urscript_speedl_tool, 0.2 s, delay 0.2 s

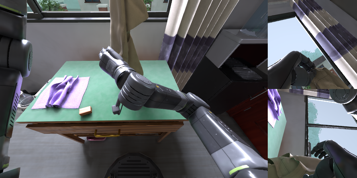R -77 221 335, 8 42 91, -88 -39 26, 59, tips 15 10 124, 21 84 125, 4 84 125, -12 85 121, -28 87 109. L -44 -132 499, 48 49 73, -28 87 -41, 0, tips 19 -51 120, 22 -63 127, 4 -54 124, -13 -51 122, -27 -53 109. Base. Head 0 39. Camera 631, 0 76 65, 100 0 0

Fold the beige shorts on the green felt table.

speedl(in_tool([-0.013, 0.023, 0.066, 0.07, 0.03, 0.33]), a=5) # right
rq_move(95) # right
set_thumb([0.000, 0.000, 0.000]) # right
set_index([0.000, 0.000, 0.000]) # right
set_middle([0.000, 0.000, 0.000]) # right
set_ring([0.000, 0.000, 0.000]) # right
set_little([0.000, 0.000, 0.000]) # right
speedl(in_tool([0.000, 0.000, 0.000, 0.00, 0.00, 0.00]), a=5) # left
rq_move(255) # left
set_thumb([0.000, 0.000, 0.000]) # left
set_index([0.000, 0.000, 0.000]) # left
set_middle([0.000, 0.000, 0.000]) # left
set_ring([0.000, 0.000, 0.000]) # left
set_little([0.000, 0.000, 0.000]) # left
set_base([0.000, 0.000, 0.00])
set_head([0.00, 0.00])
